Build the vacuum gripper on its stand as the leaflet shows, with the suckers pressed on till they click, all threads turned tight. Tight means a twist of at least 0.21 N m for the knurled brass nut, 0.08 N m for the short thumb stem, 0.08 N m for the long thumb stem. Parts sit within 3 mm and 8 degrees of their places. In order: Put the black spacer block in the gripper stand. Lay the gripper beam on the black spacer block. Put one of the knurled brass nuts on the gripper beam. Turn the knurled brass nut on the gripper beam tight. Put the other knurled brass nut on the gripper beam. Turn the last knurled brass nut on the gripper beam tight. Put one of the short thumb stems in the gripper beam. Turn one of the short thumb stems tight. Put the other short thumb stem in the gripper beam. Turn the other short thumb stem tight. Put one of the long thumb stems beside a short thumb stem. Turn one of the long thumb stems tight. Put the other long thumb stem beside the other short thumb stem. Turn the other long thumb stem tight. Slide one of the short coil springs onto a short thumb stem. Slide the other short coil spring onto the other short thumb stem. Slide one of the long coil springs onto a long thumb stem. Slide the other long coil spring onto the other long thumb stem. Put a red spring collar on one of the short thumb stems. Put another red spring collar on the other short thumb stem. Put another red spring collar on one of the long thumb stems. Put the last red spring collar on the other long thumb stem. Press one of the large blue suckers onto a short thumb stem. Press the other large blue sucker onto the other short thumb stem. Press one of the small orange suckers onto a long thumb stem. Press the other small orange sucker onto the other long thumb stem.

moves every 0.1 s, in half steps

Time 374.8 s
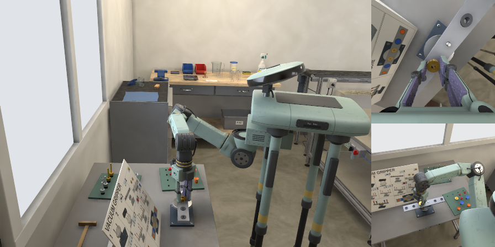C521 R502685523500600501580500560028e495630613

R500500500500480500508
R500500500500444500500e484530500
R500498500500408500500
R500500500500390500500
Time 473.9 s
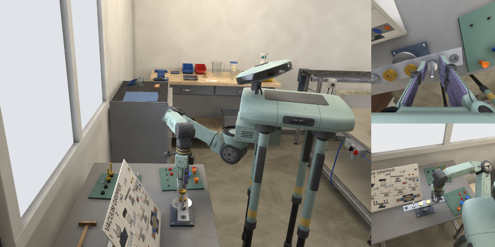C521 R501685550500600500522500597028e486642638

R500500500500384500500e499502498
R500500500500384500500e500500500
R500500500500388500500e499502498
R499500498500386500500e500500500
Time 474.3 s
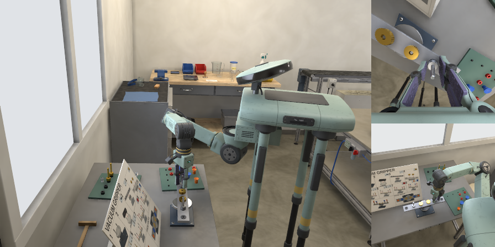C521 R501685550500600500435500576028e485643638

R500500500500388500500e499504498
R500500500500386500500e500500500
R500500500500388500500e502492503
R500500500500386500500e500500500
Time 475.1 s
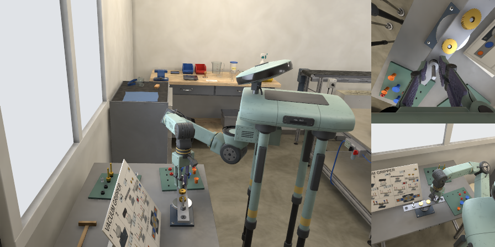C521 R501685550500600500428500430028e485643637

R500500500500384500500e501498502
R500500500500386500500e499502498
R500500500500388500500e500500500
R500500500500386500500e500498500
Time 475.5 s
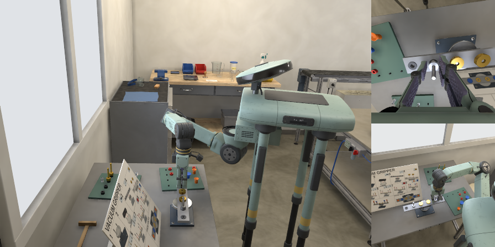C521 R501685550500600500502500400028e485643637

R500500500500386500500e501498502
R500498500500386500500e501496502
R500500500500384500500e498506497
R500500500500384500500e499502498
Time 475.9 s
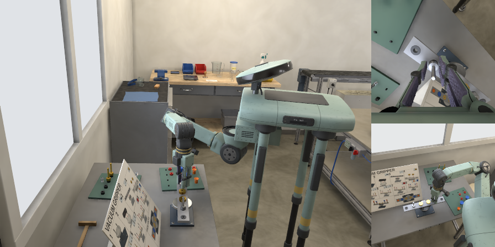C521 R501685551500600500574500433028e485643637

R500500500500392500472e495510497
R500498500500438500500
R500500500500494500500
R500502500500550500500
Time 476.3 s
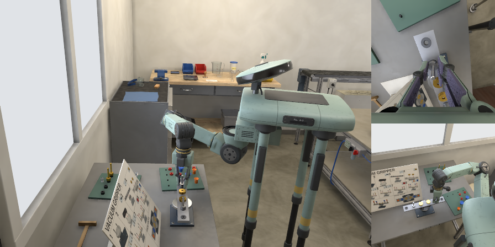C521 R501685550500600500596500473021e484644637

R500502500500592500500
R500502500500610500500e532438515
R500502500500614500500e526454510
R500500500500614500500e512480506
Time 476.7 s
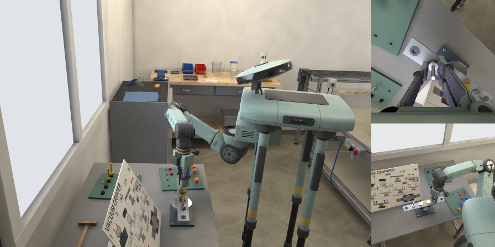C521 R501685550500600500554500416020e489634640

R498500501500614500500e502498499
R498500501500612500500e496508501
R498500501500612500500e500500500
R498500501500614500500e503496500
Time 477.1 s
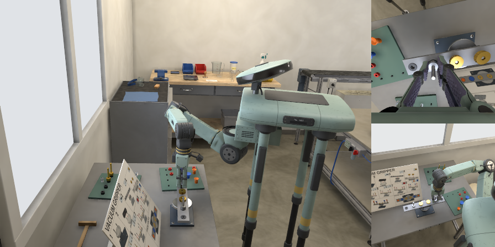C521 R501685550500600500486500401020e490634640

R498500501500614500500e498504501
R498500501500614500500e502498499
R500500503500612500500e503496500
R500500503500616500500e499504498
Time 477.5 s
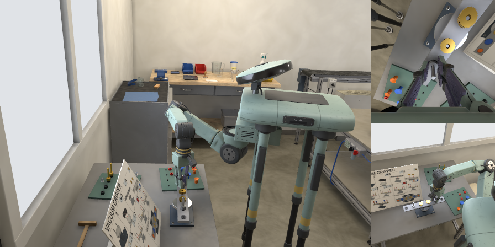C521 R501685550500600499412500452020e490633640

R500500503502612499500e495510497
R500500503502616499500e502498499
R500500503502616499500e500500500
R500500503500614500500e498504501
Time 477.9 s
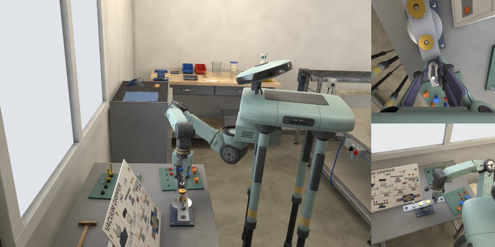C521 R501685550500600499405500532020e490634640

R500500503502612499500e503494500
R500500503502614499500e502496499
R500500503502614499500e498504497
R500500503500614500500e502498499
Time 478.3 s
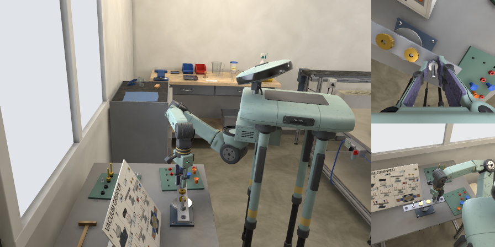C521 R501685550500600499459501591020e490634640

R500500503500612500500e502498499
R500500503502614499500e497504500
R500500503502616499500e502496499
R501500502500612500500e502498499
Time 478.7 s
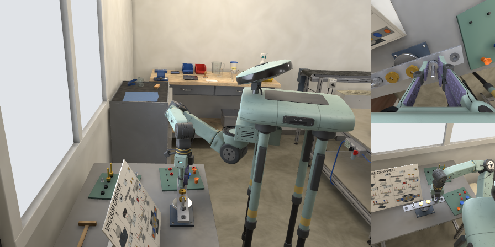C521 R501685550500600500538500592020e490633640

R501500502500606500500e507488502
R501500502502570499500
hold
R501500502500504500500
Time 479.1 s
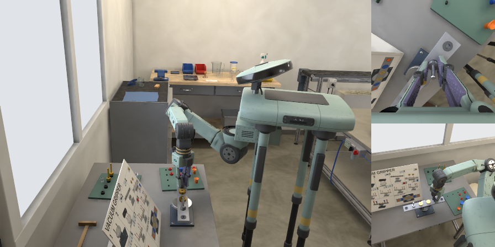C521 R501685550500600500578500562020e491631640

hold
hold
R501500502502492499510
R501500502502478499508
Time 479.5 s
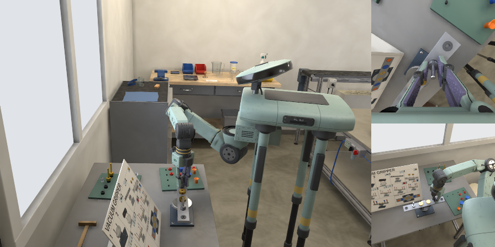C521 R501685550500600500578500563020e491631640

R501500502500444500500
R500500500500408500500e471554490
R500502500500388500500
R499502498500386500500e477544487
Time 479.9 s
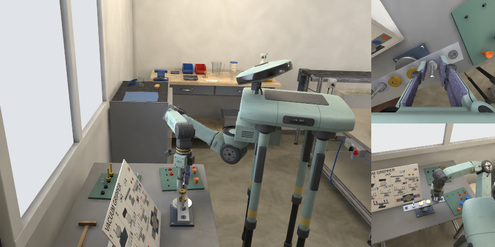C521 R501685550500600500531500595028e486641638

R500500500500388500500e492516496
R500498500501386502500e499500498
R500500500500384500500e501498502
R500500500500384500500e497506500
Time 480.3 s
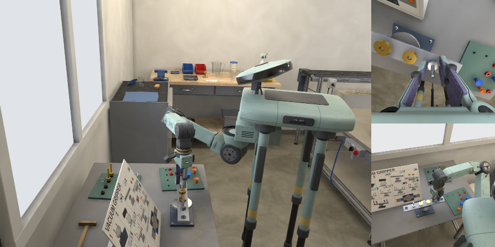C521 R501685550500600500461500592028e485642638

R500500500500386500500e500500500
R500500500500384500500e503494500
R500500500500386500500e500500500
R500500500500384500500e500500500
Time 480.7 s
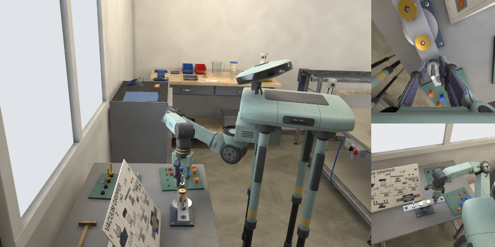C521 R501685550500600500406500534028e485643638

R500500500500384500500e497506500
R500500500500388500500e500500500
R500500500500388500500e503494500
R500500500500386500500e500500500
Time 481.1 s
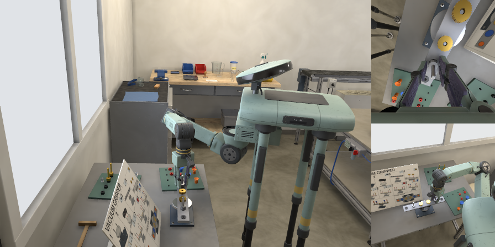C521 R501685550500600500416500445028e485642637

R500500500500386500500e498504501
R500500500500384500500e500500500
R500500500500384500500e501498502
R500500500500386500500e501498502
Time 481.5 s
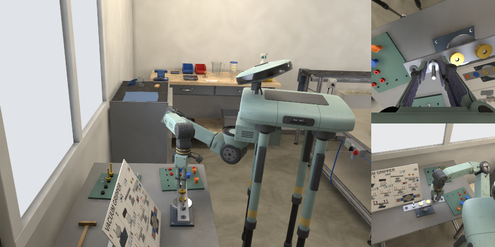C521 R501685550500600500483500401028e485643637

R500500500500384500500e501498502
R500500500500388500500e496506498
R500500500500384500500e499502498
R500500500500386500500e503492500
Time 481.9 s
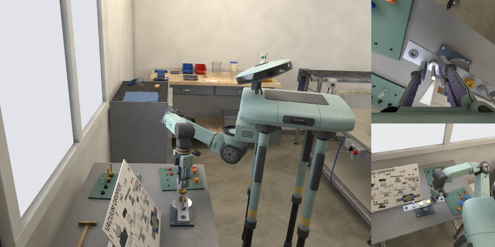C521 R501685550500600500552500415028e485643637

R500500500500384500500e500500500
R500500500500394500472
R500500500500438500500
R500500500500492500500
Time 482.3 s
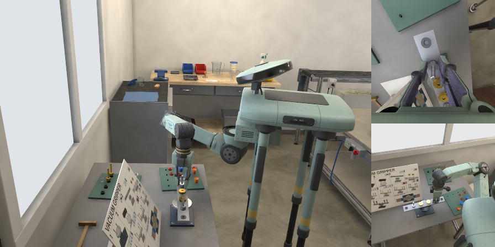C521 R501685550500600500597500477024e483646636

R500500500501550502500
R500500500500592500500
R500500500500612500500e532436518
R500500500500616500500
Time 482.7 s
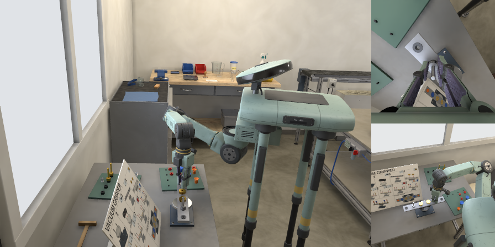C521 R501685550500600500571500430020e487638639

R500500500500614500500e518468506
R498500501500614500500e500502500
R498500501500616500500e500500500
R498500501500614500500e503496500
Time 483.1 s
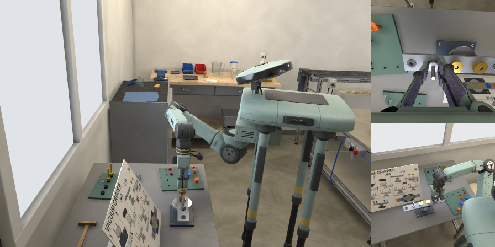C521 R501685550500600500497500400020e490634640

R498500501500614500500e499504498
R498500501500614500500e495510497
R498500501500616500500e501498502
R500500503502616499500e501498502
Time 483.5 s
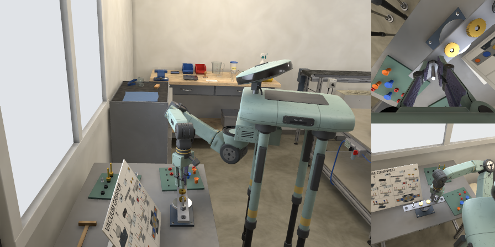C521 R501685550500600499432500426020e489634640

R498500504502614499500e499504498
R498500504502616499500e503496500
R500500503503614500500e500496500
R500500503503616500500e497502500
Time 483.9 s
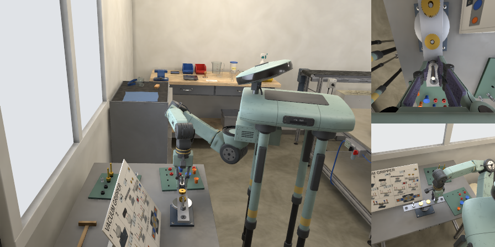C521 R501685550500600499401500511020e490634640

R500500503502612499500e503496500
R501500504500614500500e504496502
R501500504500614500500e498504501
R501500504502614499500e497504500
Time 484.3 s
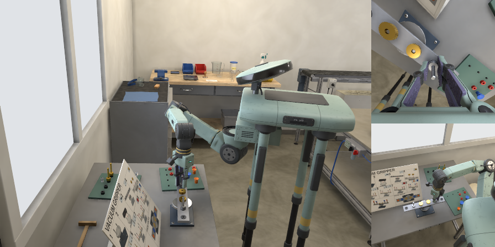C521 R501685550499600499433500574020e490634640

R501500504502612499500e499502498
R502500503502614499500e500500500
R502500503502614499500e500498500
R502500503502616499500e499500498
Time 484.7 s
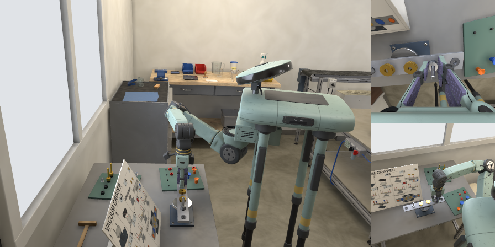C521 R501685550499600500517500599020e490634640

R501500502502616499500e505488503
R501500502499608498500e505492503
R501500502500568500500
hold
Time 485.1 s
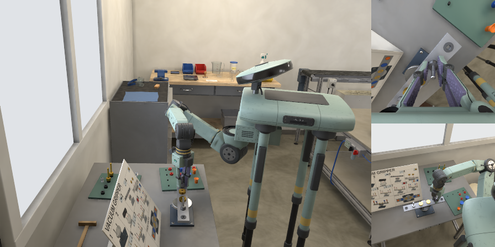C521 R501685550500600500577500564020e490632640

hold
hold
R501500502500494500510
R501500502500480500508e490518497
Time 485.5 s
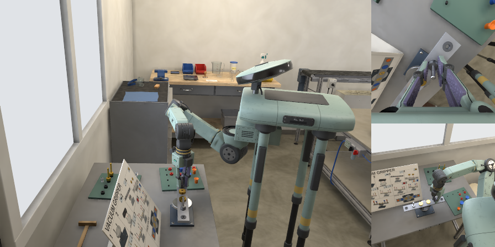C521 R501685550499600500577501563021e491632640

R501500502500446500500
R500500500502412499500
R499500498500394500500e471558482
R500500497500390500500e483534488
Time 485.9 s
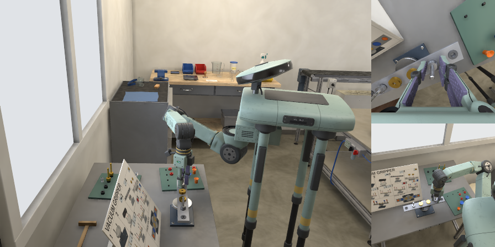C521 R501685551500600500542500591028e486641638

R500502500500390500500e493514495
R500500500500390500500e500500500
R500500500500390500500e500500500
R500500500500390500500e498506497
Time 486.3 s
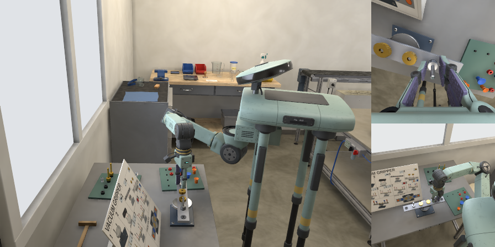C521 R501685550500600500465500594028e485643638

R500500500500390500500e500500500
R500500500500390500500e505490503
R500500500500392500500e501496502
R500500500500392500500e501498502
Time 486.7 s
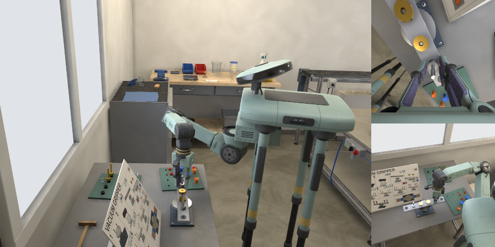C521 R501685550500600500405500531028e485643638

R500500500500390500500e499502498
R500500500500388500500e499502498
R500500500500390500500e500498500
R500500500500392500500e497504500
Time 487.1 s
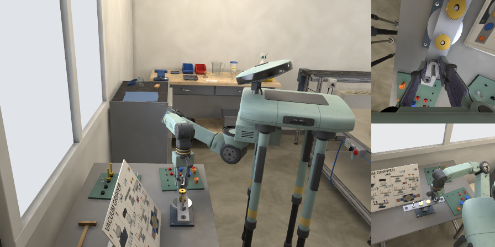C521 R501685550500600500407500464028e485643637

R500500500500388500500e500500500
R500500500500388500500e498504501
R500500500500390500500e500500500
R500500500500398500472e499502498
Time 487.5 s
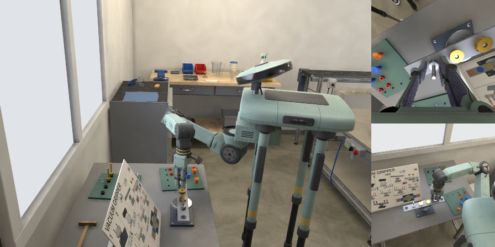C521 R501685550500600500470500405028e485643637

R500500500500440500500
R500500500500492500500e505490503
R500500500500550500500
R500500500500590500500
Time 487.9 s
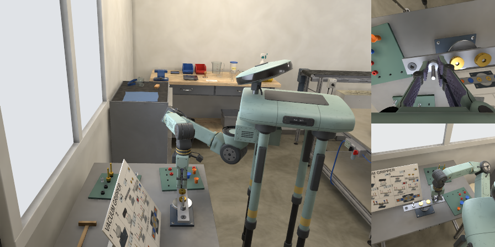C521 R501685550500600500482500402020e486641638

R498500501500608500500e526450513
R500500503500610500500e516472508
R500500503500610500500e505492503
R498500501500612500500e500500500
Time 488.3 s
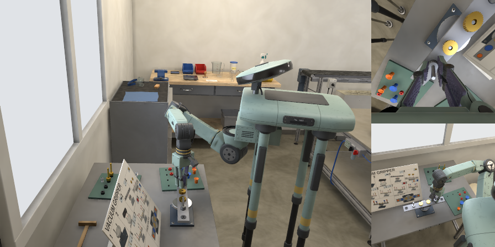C521 R501685550500600500425500434020e489634640

R498500501500612500500e499502498
R500500503500608500500e500502497
R500500503500612500500e505494503
R500500503502612499500e502498499
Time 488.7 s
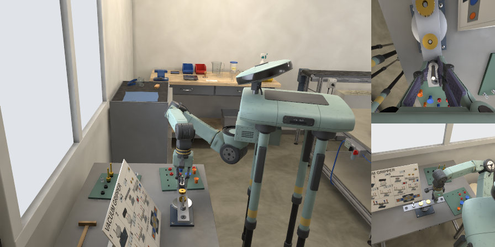C521 R501686550500600499400500509020e490634640

R500500503502610499500e496506498
R500500503502610499500e500500500
R500500503500610500500e500500500
R500500503500610500500e497508500
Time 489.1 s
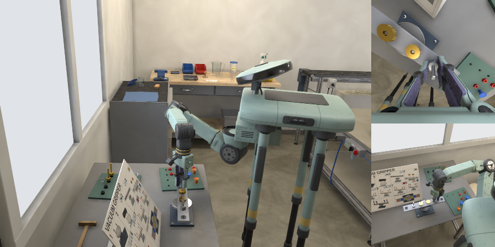C521 R501686550500600500436500577020e490634640

R500500503500612500500e500500500
R500500503502606499500e497504500
R500500503500568500500e496508498
R500500503500528500500
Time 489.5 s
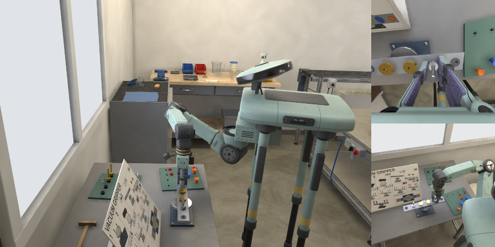C521 R501686550500600500507500600020e489635639

hold
hold
hold
R500500503502516499500
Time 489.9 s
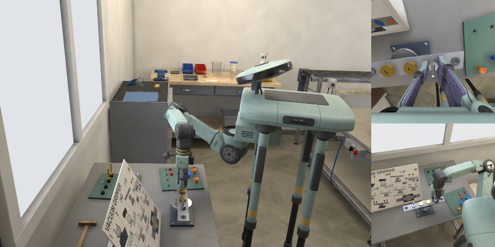C521 R501686550500600499510501600020e489635640

R500500503502530499500
R500500503501524502500
R501500502501510502500
hold
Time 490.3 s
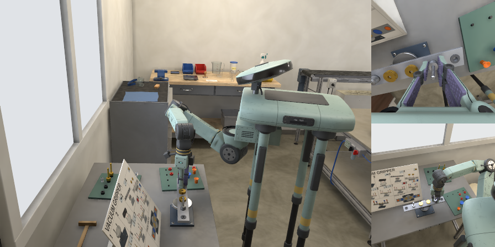C521 R501686550499600500523501597020e490633640

hold
R501500502502500499510
R501500502502500499509
hold
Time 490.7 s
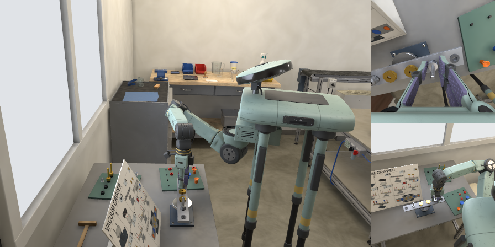C521 R501686550500600500524500597029e490633640

hold
hold
hold
R500490500
R500476500
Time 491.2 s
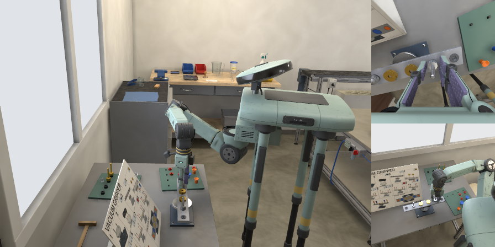C521 R501684550500600500524500597029e490632640

R500456500e504490499
R498440501500500500505e506486498
R497438502500494500500
R489448506500482500500
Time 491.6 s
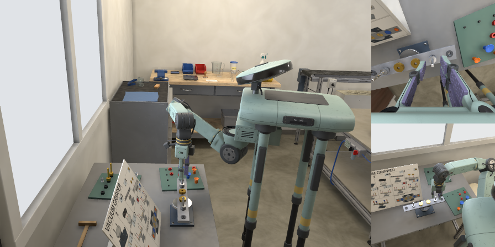C521 R500673551500600500521500598034e492629639

R472460512500458500500
R449470520500436500500
R425482531500418500500
R410494538500410500500e480560511
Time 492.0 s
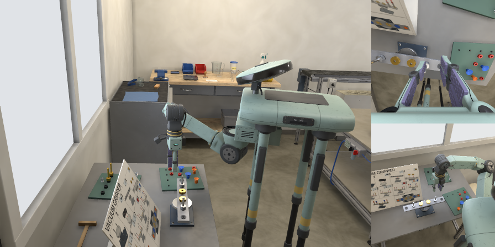C521 R488667556500600499473501596034e489637640

R400502544501408502500e493544521
R395508545501408502500e508516527
R394514546501406502500e517498528
R392516548501406502500e516492523
